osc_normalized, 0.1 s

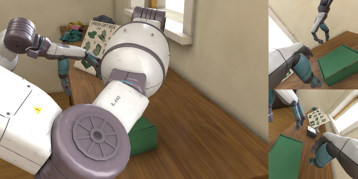R 749 -36 193, 14 0 -99, 40 91 5, 20, tips 21 38 153, 30 78 155, 6 78 154. L 598 96 186, 31 -2 -95, -95 7 -31, 100, tips 22 2 153, 30 -118 154, 5 -118 155. Base. Camera 248 -772 535, 50 78 -38, 84 -54 -1

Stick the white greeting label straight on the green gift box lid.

[0.000, 0.000, 0.000, 0.000, 0.000, 0.000, 0.66, 0.000, 0.000, 0.000, 0.000, 0.000, 0.000, 0.000, 0.000, 0.000, 0.000, 0.000, 0.000, 0.000, 0.000, 0.000, -0.67, 0.000, 0.009, 0.000, -0.006, -0.013, 0.000, -0.001, 0.053, -0.014, 0.000, 0.000, 0.000]
